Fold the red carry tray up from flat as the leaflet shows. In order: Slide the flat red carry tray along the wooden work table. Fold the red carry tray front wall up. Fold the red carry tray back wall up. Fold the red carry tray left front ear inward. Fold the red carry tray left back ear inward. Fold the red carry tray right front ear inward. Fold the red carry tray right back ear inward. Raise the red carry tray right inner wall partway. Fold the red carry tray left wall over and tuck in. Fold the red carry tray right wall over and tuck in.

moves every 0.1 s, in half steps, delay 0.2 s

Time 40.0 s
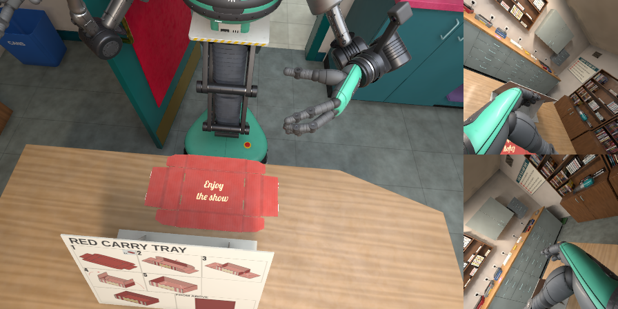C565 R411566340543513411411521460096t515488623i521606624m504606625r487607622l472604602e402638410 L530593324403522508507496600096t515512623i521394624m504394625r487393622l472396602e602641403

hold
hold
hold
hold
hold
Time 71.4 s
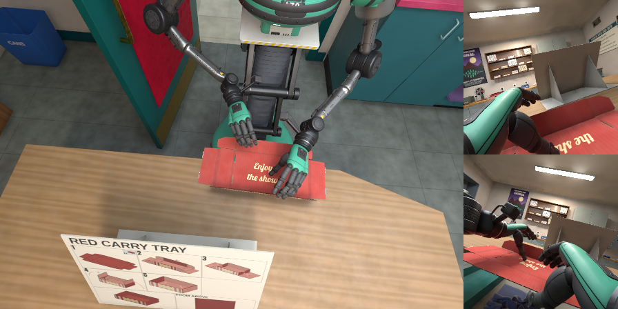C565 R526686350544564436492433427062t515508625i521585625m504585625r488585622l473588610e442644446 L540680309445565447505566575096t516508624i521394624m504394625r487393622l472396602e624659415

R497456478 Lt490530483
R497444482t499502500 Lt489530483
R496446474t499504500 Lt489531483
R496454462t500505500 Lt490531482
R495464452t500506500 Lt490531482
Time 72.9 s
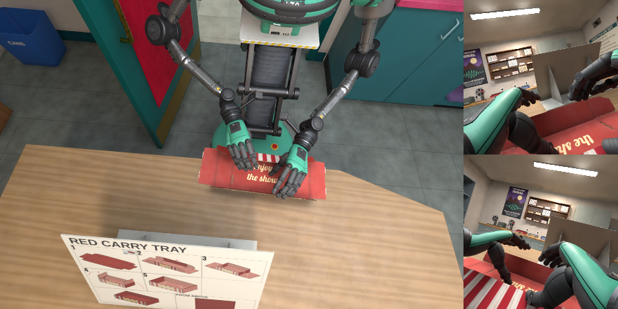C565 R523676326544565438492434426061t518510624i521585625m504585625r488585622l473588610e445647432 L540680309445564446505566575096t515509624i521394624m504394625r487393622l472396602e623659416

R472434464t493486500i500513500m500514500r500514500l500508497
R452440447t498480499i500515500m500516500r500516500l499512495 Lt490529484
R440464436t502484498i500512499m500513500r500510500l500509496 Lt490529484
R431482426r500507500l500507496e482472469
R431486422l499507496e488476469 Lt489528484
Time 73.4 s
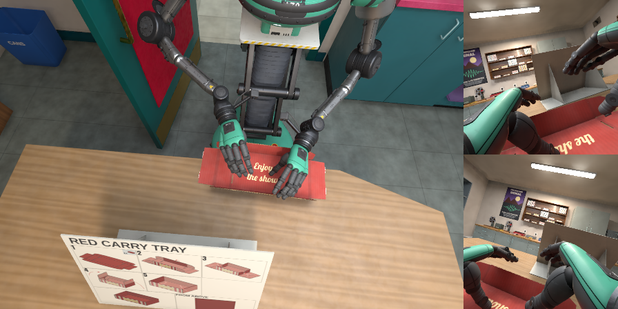C565 R516665317543564437491433426094t512493624i521602625m504602626r488602622l473597606e441642428 L540680309445564447505566575096t516509624i521394624m504394625r487393622l472396602e624659415

R429488421e494480468
R433492420e504488466
R446506413e521502459
R460524414e541522457
R476552435e563548476 Lt489529484
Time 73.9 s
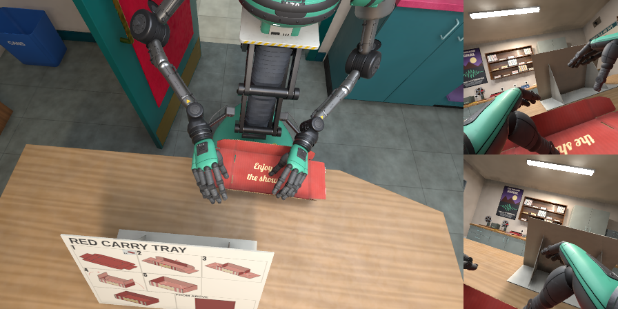C565 R499662298543564437491433426096t515488623i521606624m504607625r487607622l473602604e439636420 L540680309445564447505566575096t516509624i521394624m504394625r487393622l472396602e624659415

R484570473e564560504 Lt489529483
R481552521 Lt489530483
R482522555
R497502570500502500500 Lt488532482
R522502567 Lt488531482
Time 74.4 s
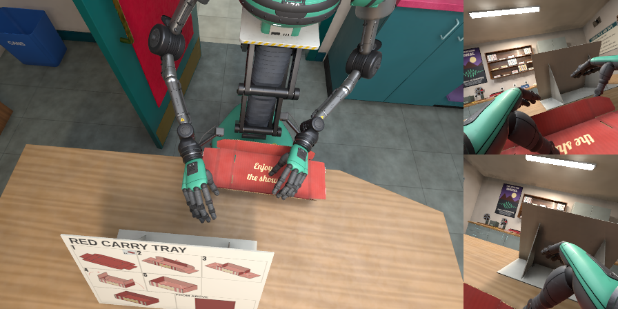C565 R492672291543564437492433426096t515488623i521606624m504607625r487607622l473602604e450646417 L540680309445565447505566575096t516509624i521394624m504394625r487393622l472396602e624659415

R547502551t501499500
R564502532 Lt489530483
R571502509e509504485
R567502488
R558500468
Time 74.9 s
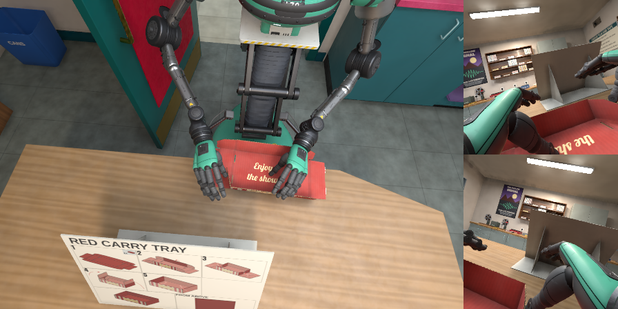C565 R502672305543564436491433426096t515488623i521606624m504607625r487607622l473602604e446646428 L540680309445564447505566575096t515510624i521394624m504394625r487393622l472396602e624659415

R534496470 Lt489530483
R484480505
R441468548t501500500
R431466579
R444468592e437454584 Lt488529484
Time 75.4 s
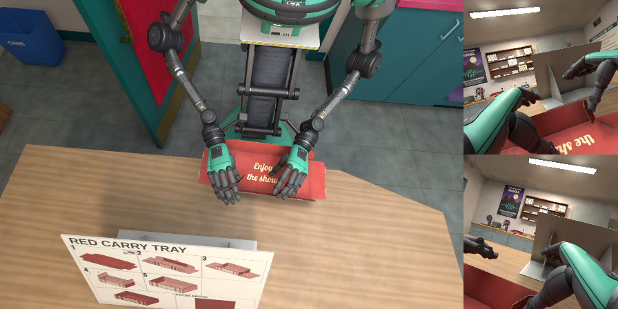C565 R508670303542564436491433426096t515487623i521606624m504607625r487607622l473602604e448646422 L540680309445564447505566575096t516509624i521394624m504394625r487393622l472396602e624659415

R460474599t499501500e446452590
R477480604e460454593 Lt489529484
R495494609500500502500e478466596
R505514600e498482592 Lt490529484
R505550574e529518582
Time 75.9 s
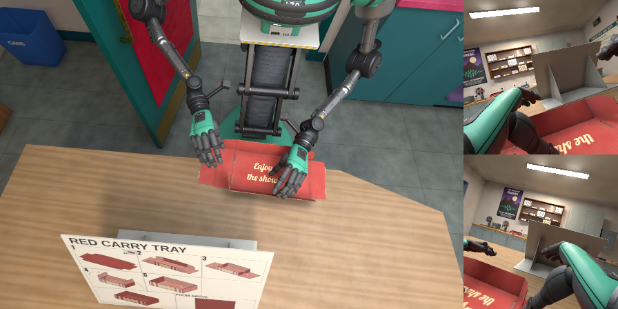C565 R497662328543564437491433426096t515488623i521606624m504607625r487607622l473602604e433635443 L540680309445565447505566575096t516508624i521394624m504394625r487393622l472396602e624659415

R500566534e550544561 Lt489528484
R489550487
R487520451 Lt489529484
R498502432 Lt489530483
R516500433
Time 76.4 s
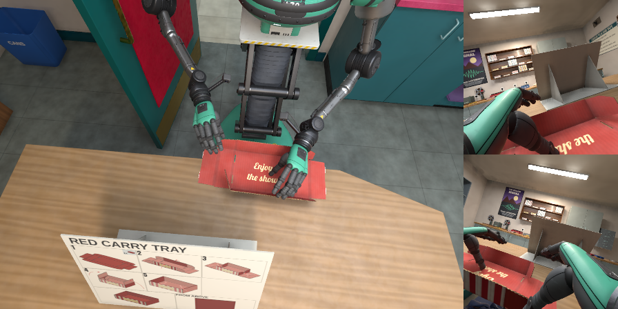C565 R498672338543564436491433427096t515488623i521606624m504607625r487607622l473602603e440639460 L540680309445564447505566575096t516509624i521394624m504394625r487393622l472396602e624659415

R536500441
R551500455
R560500474t501500500 Lt489529484
R562500492
R559500510500500498500 Lt489528484
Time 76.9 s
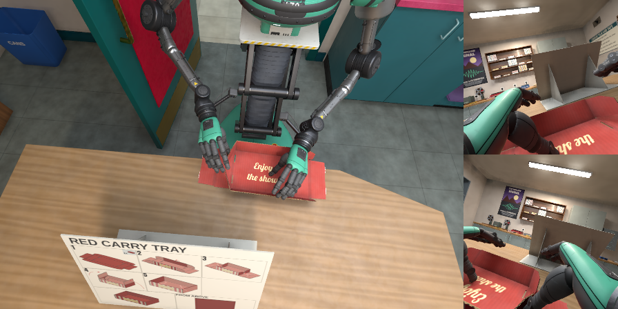C565 R504672324543564436491433426096t514488623i521606624m504607625r487607622l472602603e440643444 L540680309445565447505566575096t516509624i521394624m504394625r487393622l472396602e624659415

R539500513e508508495
R492502497e492492499
R449502483e480482505 Lt489528484
R424502497e476478530
R431488511e470470534 Lt488527485
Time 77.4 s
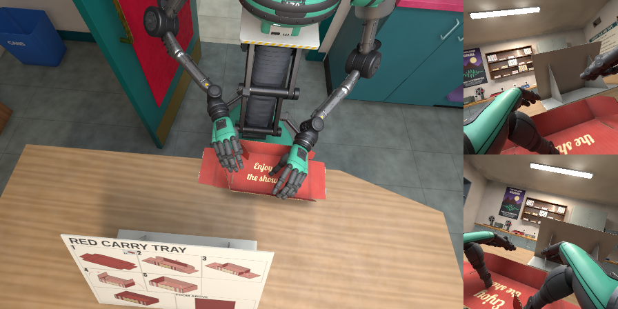C565 R511672325543564436491433427096t515488623i521606624m504607625r487607622l472602603e443645440 L540680309445564447505566575096t516509624i521394624m504394625r487393622l472396602e624659415

R464444498
R506418472
R554446444502500500500
R586494432504500502500
R602538435508500501500
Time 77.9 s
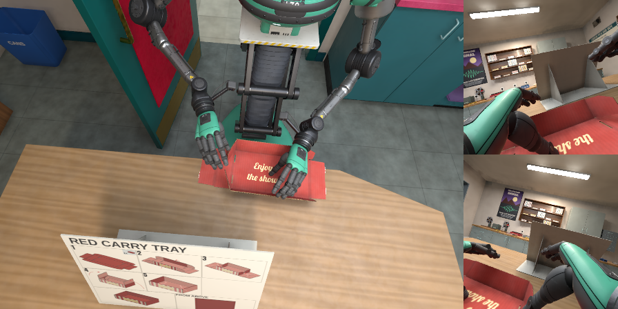C565 R502661323543564436490433426096t515488623i521606624m504607625r487607622l472603603e434636440 L540680310445564447505566575096t515508624i521394624m504394625r487393622l472396602e624659415

R591566450510502501500 Lt490529484
R558578472e562548472
R525576490e544536501
R504562502502500500500e531528516
R500546504e525522520
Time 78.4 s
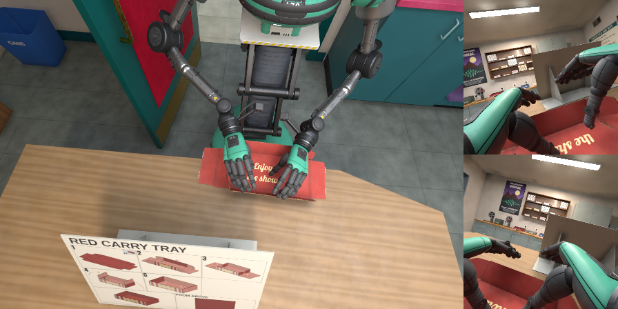C565 R521673311542568439490437423096t515488623i521606624m504607625r487607622l472603603e448647423 L540680309445565447505566575096t517509624i521394624m504394625r487393622l472396602e624659415

R500532504e517514515
R500526504t499499500 L500516502t490528484
L506480494498504498500
Rt497494498 L515444485498506498500
Rt495491497 L528426472498508500500t495514491
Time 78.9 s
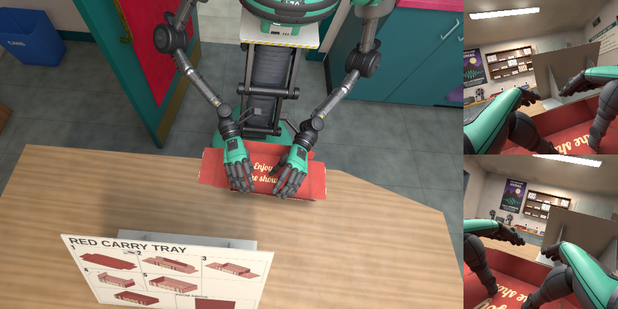C565 R521680313542568440490438422096t518493625i521606624m504607625r487607622l472603603e452650425 L540679309445565447505566575096t514513623i521394624m504394625r487393622l472396602e623659415

R508520493t494490497 L538432461t505488508
Rt493489496 L557456448t508482511e553450456
Rt493488496 L563476446t507484508
Rt492487495 L544492465
Rt492486495 L515500485
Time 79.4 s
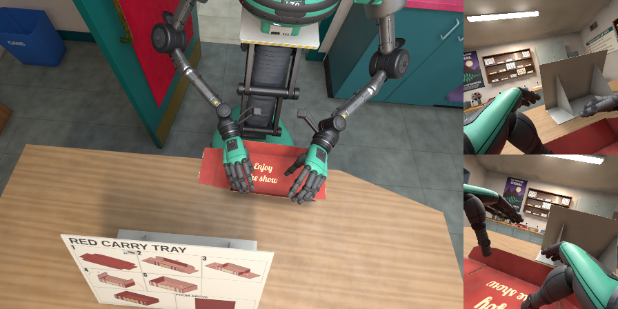C565 R521680313542569441491439421096t518493625i521606624m504607625r487607622l472603603e451649425 L549664301444565448509567574096t513519620i521394624m504394625r487393622l472396602e637648403

Rt492486494
Rt492485494
Rt491484493 L500502496500500500500
Rt491484493
Rt491483493
Rt490482492
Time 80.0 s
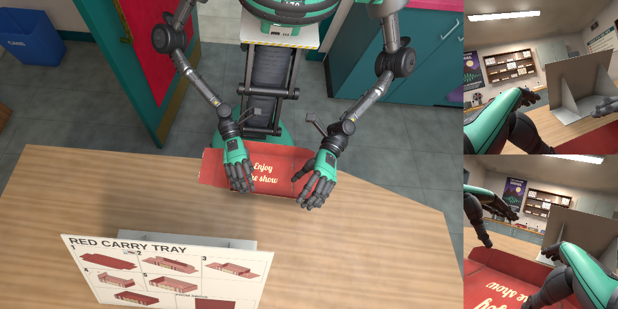C565 R521680312542569441490439421096t517492624i521606624m504607625r487607622l472603603e451649424 L553664298443564449509567574096t515513623i521394624m504394625r487393622l472396602e640645402

hold
Rt490481492
Rt490481491
hold
Rt490480491
Rt490480490
Rt489480490
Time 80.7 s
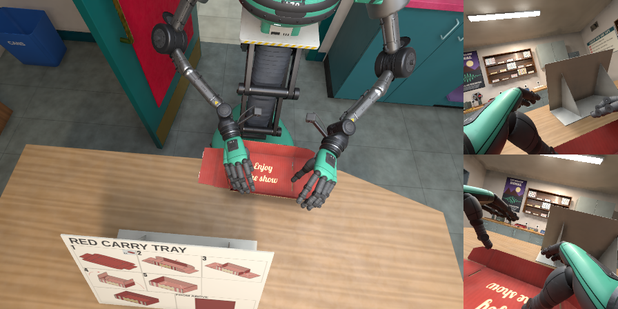C565 R521680312543569441490439421096t516491624i521606624m504607625r487607622l472603603e451649424 L553664298443564449509567574096t515513623i521394624m504394625r487393622l472396602e640645402

Rt489480489
Rt489479489
hold
hold
Rt489479488
hold
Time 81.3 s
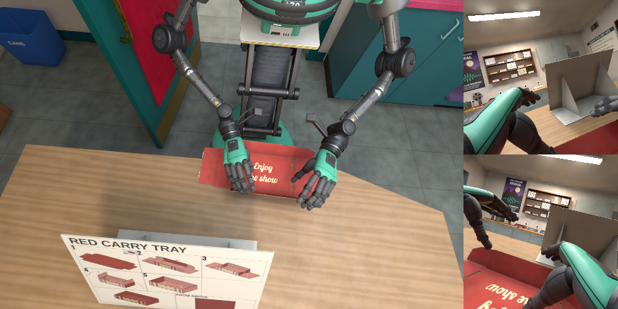C565 R521679312543569441490439422096t516490624i521606624m504607625r487607622l472603603e451649424 L553664298443564449509567574096t515513623i521394624m504394625r487393622l472396602e640645402

hold
hold
Rt489479488
Rt489478488
hold
hold
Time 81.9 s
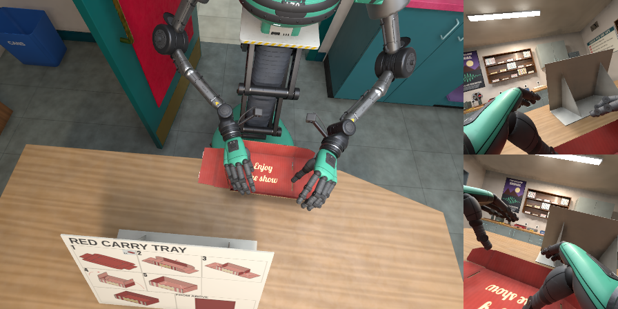C565 R522679312542568441490438422096t516489623i521606624m504607625r487607622l472603603e451650424 L553664298443564449509567574096t515513623i521394624m504394625r487393622l472396602e640645402

hold
Rt488478488
hold
Rt488479489
Rt489479489
hold
Rt489479489
Rt490479489
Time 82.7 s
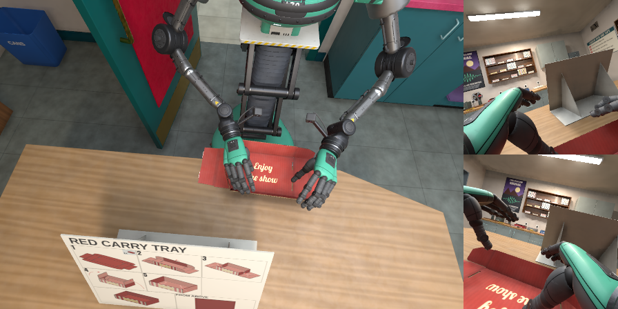C565 R521679312543569441490439422096t515489623i521606624m504607625r487607622l472603603e451649424 L553664298443564449509567574096t515513623i521394624m504394625r487393622l472396602e640645402

Rt489480489 L507504484
L521506451
L535508420500502500500
L542508405
L539518415
L524542442
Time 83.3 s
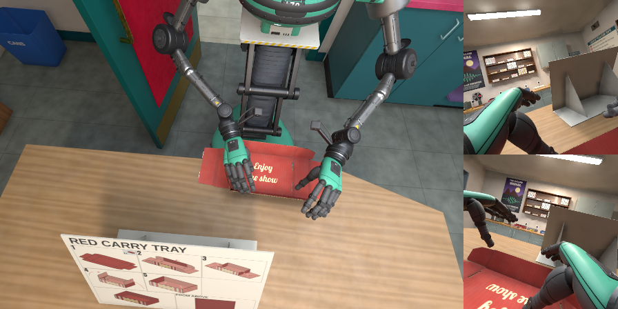C565 R522679312543568441490439422096t515490624i521606624m504607625r487607622l472603603e451650424 L556665290443564449509567574096t515513623i521394624m504394625r487393622l472396602e639644397

Rt489481490 L519558481
Rt489482490 L526542522
Rt489482491 L529516552
Rt489483491 L514502567
Rt489483491 L490504569
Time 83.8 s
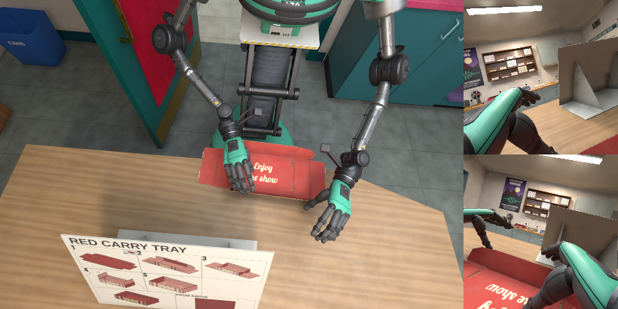C565 R521679312543569441490439421096t516490624i521606624m504607625r487607622l472603603e451649424 L564673280443564449510567574096t515513623i521394624m504394625r487393622l472396602e633645394

L464504560
L445504544
L433502520500500500500
Rt490483491 L430502497t501500500
L432502472
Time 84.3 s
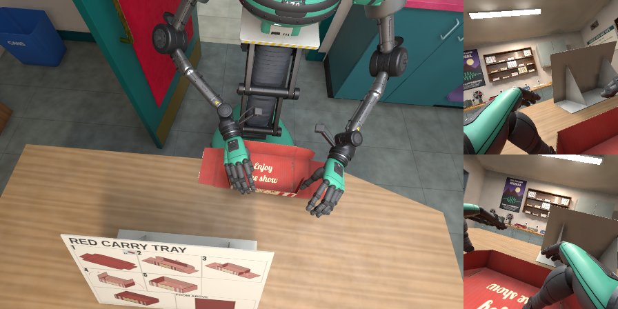C565 R522679312543569441490439422096t515491624i521606624m504607625r487607622l472603603e451649424 L560673296443564449509567574096t515512623i521394624m504394625r487393622l472396602e638650407

L454498471t501499501e472498464
Rt490484492 L510486499t501498501e524486492
Rt490485492 L558476532
Rt489486493 L580470551t500499500
Rt489486493 L572472557t500501500
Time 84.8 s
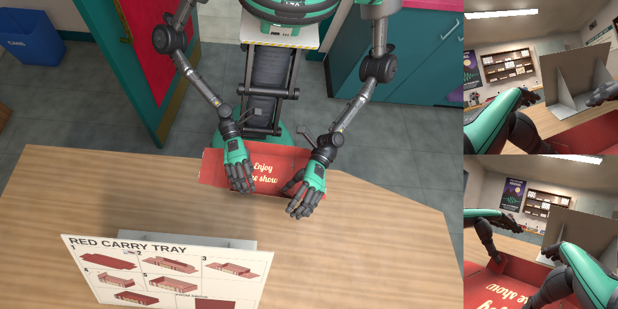C565 R521680312543569441490439421096t516491624i521606624m504607625r487607622l472603603e451650424 L549672295443564449509567573096t515512623i521394624m504394625r487393622l472396602e631651402

Rt489487493 L557478570
Rt490486493 L543482581t500502500
L536486586
L530492588
L520502593
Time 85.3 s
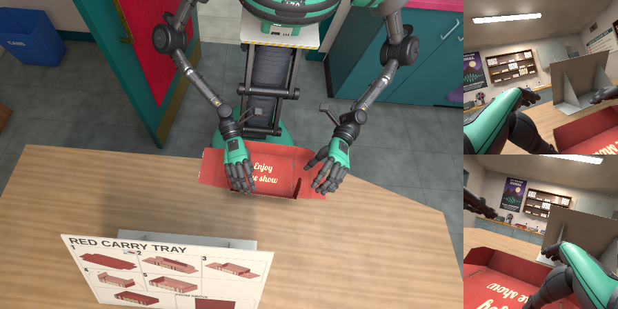C565 R522680312543569441490439421096t515492624i521606624m504607625r487607622l472603603e451649424 L566665312443564448509567574096t515512623i521394624m504394625r487393622l472396602e649645418

Rt490486493 L511522583
L504552554
L503564514
L506544470
L502516442
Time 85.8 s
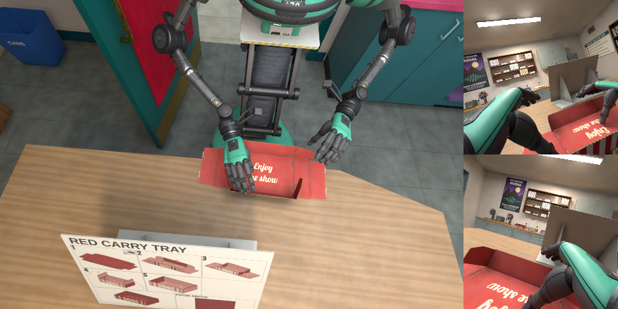C565 R522680312543569441490439422096t515492624i521606624m504607625r487607622l472603603e451650425 L571668332443564448509567573096t515513623i521394624m504394625r487393622l472396602e651646441

Rt490486493 L487502431
L470502438
L453500453
L442500470t499499500e479512451
L437500490
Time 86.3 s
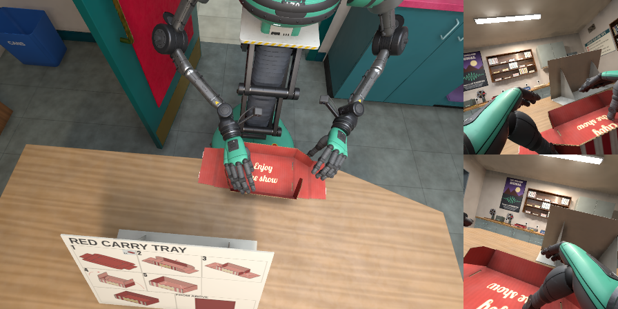C565 R522680312543569441490439421096t515492624i521606624m504607625r487607622l472603603e451649425 L568674321443564449509567574096t516513623i521394624m504394625r487393622l472396602e646650431

L440502506
Rt490487494 L447502521t501498501
L460500525
L479502515
L494502502
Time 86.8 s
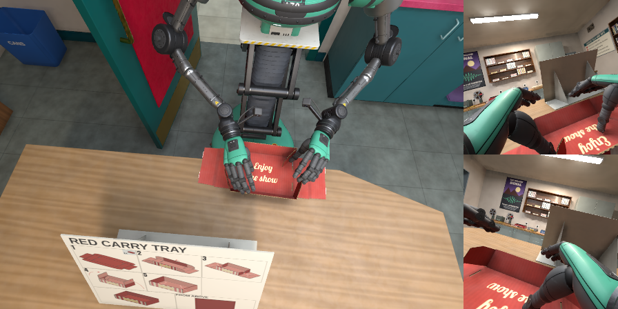C565 R522680312543569441490439421096t516492624i521606624m504607625r487607622l472603603e451649424 L554673320443564449509567574096t514512623i521394624m504394625r487393622l472396602e640654425

Lt501501499
hold
Lt500501500
Lt500501500
L500504494
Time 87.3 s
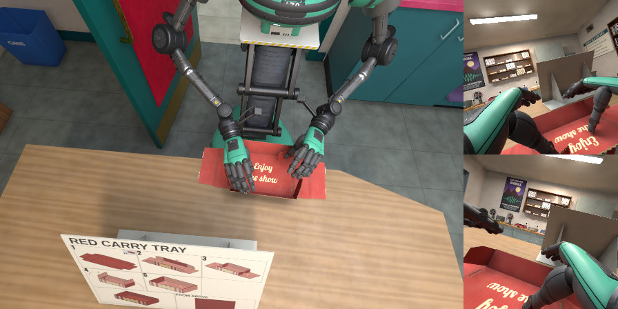C565 R521680312543569441490439421096t516492624i521606624m504607625r487607622l472603603e451649425 L551673323443564449509567573096t515511623i521394624m504394625r487393622l472396602e639655426

L499506492
hold
hold
hold
hold
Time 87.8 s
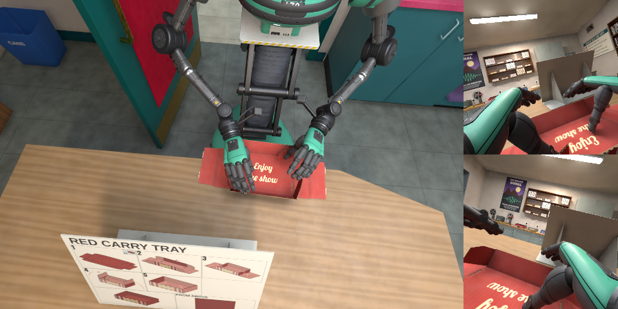C565 R521680312543569441490439421096t516492624i521606624m504607625r487607622l472603603e451649424 L551674322443564449509567573096t515512623i521394624m504394625r487393622l472396602e638655426

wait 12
Rt489486493
hold
hold
hold
Rt491487494
hold
hold
Rt491487494
Rt492486494
hold
hold
hold
hold
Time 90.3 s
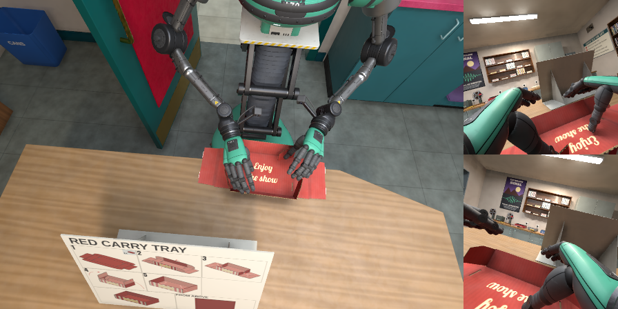C565 R521680312543569441490439421096t517492624i521606624m504607625r487607622l472603603e451649425 L551674322443564449509567573096t515512623i521394624m504394625r487393622l472396602e638655426

hold
Rt492486493
hold
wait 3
Rt493487494
hold
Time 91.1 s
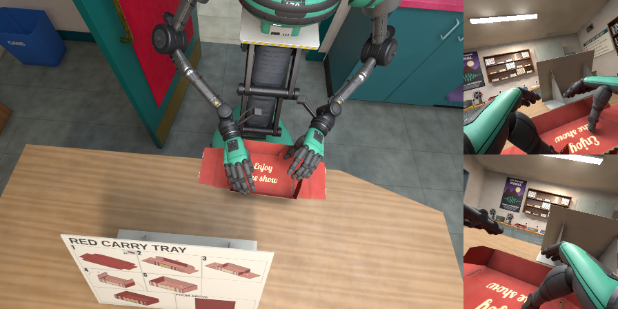C565 R521680312542569441490439422096t517492624i521606624m504607625r487607622l472603603e451650424 L551674322443564449509567574096t515512623i521394624m504394625r487393622l472396602e638655426

Rt494487494
hold
Rt494488495
hold
Rt494489495
hold
Rt493489495
hold
Rt494490495
L504500494t500492502i500502501m500503500r500503500l500502501
Rt494490495 L525498480t500486501i500508501m500508500r500508500l500506503
L550498469t500484501i500511501m500512500r500512500l500508504
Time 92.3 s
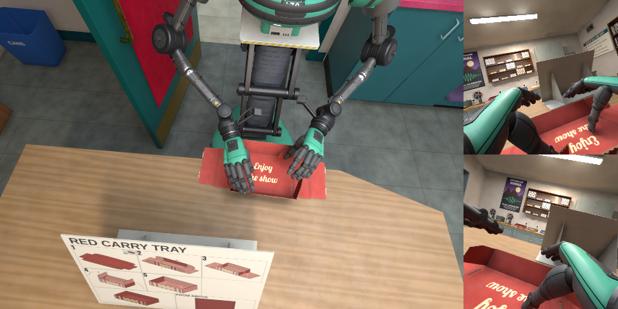C565 R521680312542569441490439422096t518493624i521606624m504607625r487607622l472603603e451650425 L551674322443564449509567574096t515512623i521394624m504394625r487393622l472396602e638655426

Rt493490496 L569498477t500488500i500513500m500512500r500512500
L578502499t500495500i500511500m500512500r500512500l500505502
L576510525t500495500i500501500m500501500r500506500l501506503
L571518541t500482499i500506500m500503500r500505500l501508503
Rt494490496 L567524548t500499500i500503500m500504500
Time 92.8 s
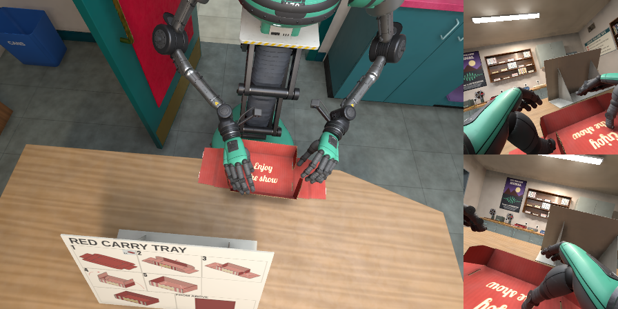C565 R521680312542569441490439422096t518493624i521606624m504607625r487607622l472603603e451650425 L564673318443564449509567574069t515494624i521410625m504409625r488409622l472404607e645651427

L563526548t500493500i500506500m500505500l500503501
L553538537t500508500i500501500m500503500
L537550522
L518558497i500499500
L503552478e461528489
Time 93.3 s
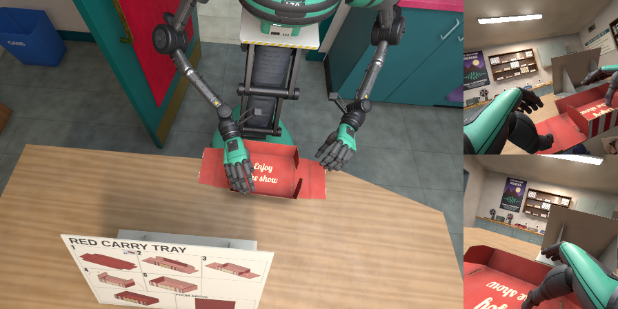C565 R521680312542569441490439422096t518494624i521606624m504607625r487607622l472603603e451650425 L581679330443564449509567573056t515486624i521416626m504414625r488414622l473412609e647648445

L495536458e472524468
L495514452e489512459
L498482466e518494467
L503454484e539478481
L495440492
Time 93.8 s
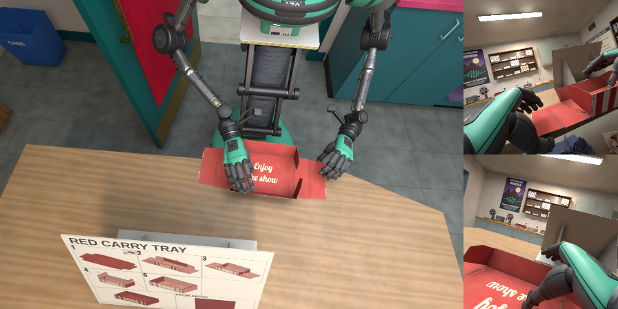C565 R521680312542569441490439422096t518494624i521606624m504607625r487607622l472603603e451650425 L582689324443564449509567573062t515491624i521415626m504414625r488414622l473412609e639654442

L487434489
L475438486
L465440484
L455448491
L450454499t500498501
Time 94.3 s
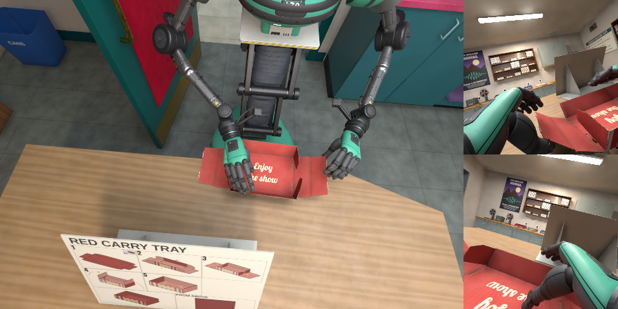C565 R521680312542569441490439422096t518494624i521606624m504607625r487607622l472603603e451650425 L580675321443564449509567573063t515493624i521415626m504414625r488414622l473412609e650647435

L444464504
L438472504
L434482504t501498500e490506465
L441492510e484510475
L486498535e504498524
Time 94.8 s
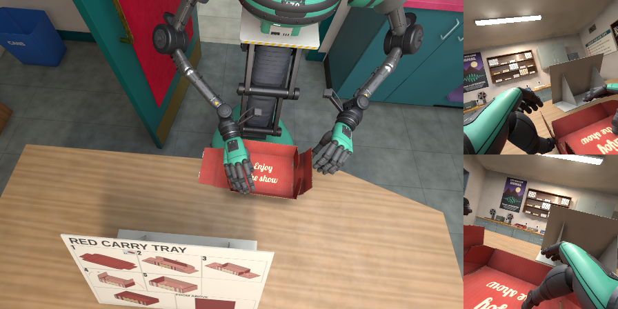C565 R521680312542569441490439422096t518494624i521606624m504607625r487607622l472603603e451650425 L567664322443564449509567574062t514492625i521415626m504414625r488414622l473412609e653644426

L530502562502502500500e526482566
L523508569510506499500
Rt493490496 L482514557518510501500t501501500
L439520542524514502500
L414526534528518502500t500501500
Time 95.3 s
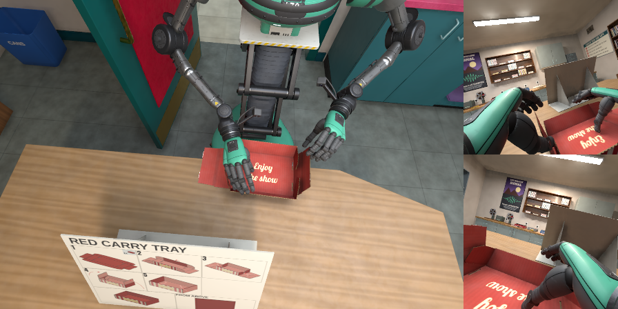C565 R521680312542569441490439422096t518494624i521606624m504607625r487607622l472603603e451650425 L564663333442565451510565575060t515490625i521415626m504414625r488414622l473412609e656641431

L406530530528518502500
L412536526526516502500
L431550513516510501500
L454562495
L475564484502502500500
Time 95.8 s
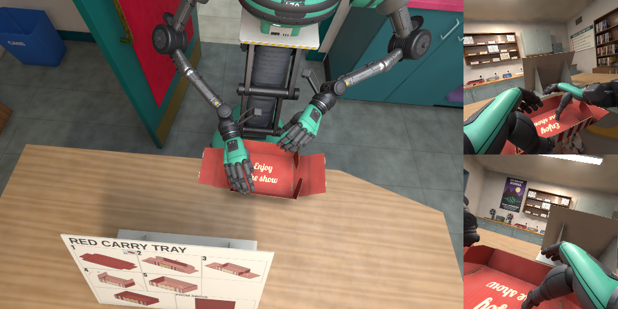C565 R521680312542569441490439422096t518494624i521606624m504607625r487607622l472603603e451650425 L544670344436573475520548586061t515491625i521415626m504414625r488414622l473412609e654642418

L491554481
L499532484
L501514492
hold
hold
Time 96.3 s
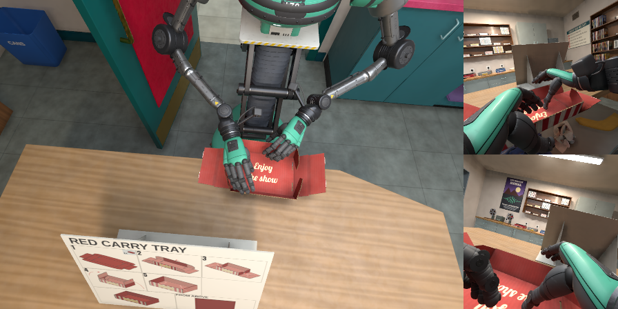C565 R521680312542569441490439422096t518494624i521606624m504607625r487607622l472603603e451650425 L537683342435573478522545586061t515491625i521415626m504414625r488414622l473412609e645649417

hold
hold
L500498496
Le504496496
hold
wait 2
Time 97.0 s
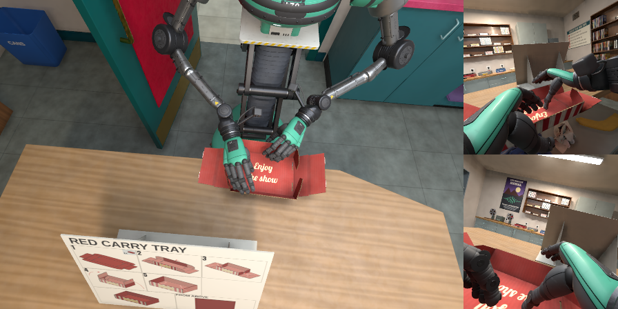C565 R521680312542569441490439422096t518494624i521606624m504607625r487607622l472603603e451650425 L537683342435573478522545586061t515491625i521415626m504414625r488414622l473412609e645648417

Rt496502499i500495501m500494500r500494500l500495503 L500504504492498503500t500496500i500505500m500505500r500505500l500504500
Rt497508500i500489501m500489500r500489500l500491505 L501506508486498505500
Rt497509500i500488501m500488500r500489500l500490505 L501508508488498503500m500505500r500505500l500504500
R504512496i500489500m500488500r500489500l500490504 Lt500497500i500505500m500505500r500505500l500503500
R505484486t495502498i500491500m500489500r500489500l500494502 L500502496t500497500i500505500m500505500r500505500l500503500
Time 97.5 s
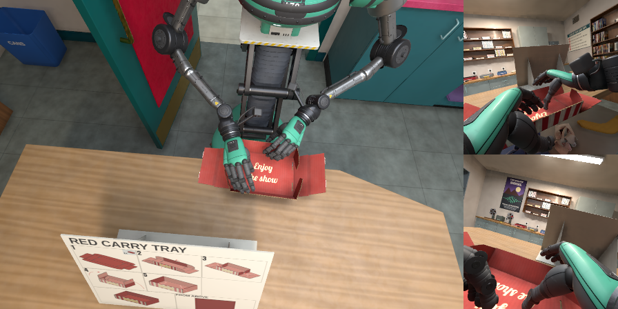C565 R521680312542569441490439421089t518496625i521599626m504601625r488601622l472599605e451650425 L538683343435571474521550584055t515488625i521419626m504418625r488418622l473416610e644651422

R503456488494500500500t496502500i500496500m500495500r500496500l500496501 Lt500496500i500505500m500505500r500505500l500503500
R498432506492498501500t499500500i500501500m500500499r500496500 Lt500496500i500505500m500505500r500505500l500503500
R490426531490498499500t500508500i500497500m500499500 Lt500496500i500506500m500505500r500505500l500503500
R477436550490498499500t500501500i500499500m500497500r500498500e456472535 Lt500495500i500506500m500505500r500505500l500503500
R468456560t500506500i500497500m500497500 Lt500495500i500506500m500505500r500505500l500503500
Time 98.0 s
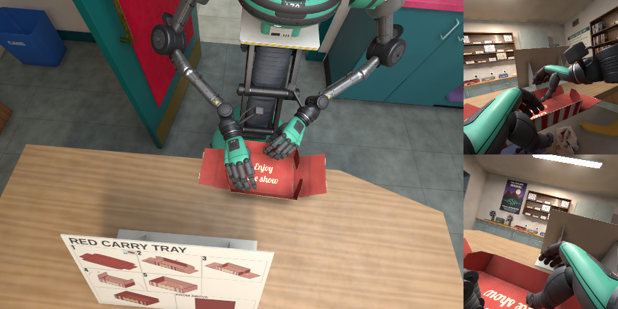C565 R522674311542567439491437423066t515506625i521588626m504588625r488588622l472588609e450648424 L538684342434570472520552583043t515484625i521425626m504426625r488425622l473420610e642652424

R460472565t500498500i500499500 Lt500495500i500506500m500505500r500505500l500503500
R456482569 Lt500495500i500506500m500505500r500505500l500503500
R450494569e456456565 Lt499494500i500506500m500505500r500505500l500503500
R444506566t500499500e460452565 Lt499494500i500506500m500505500r500505500l500504500
R438522558e468454564 Lt500494500i500506500m500505500r500505500l500504500
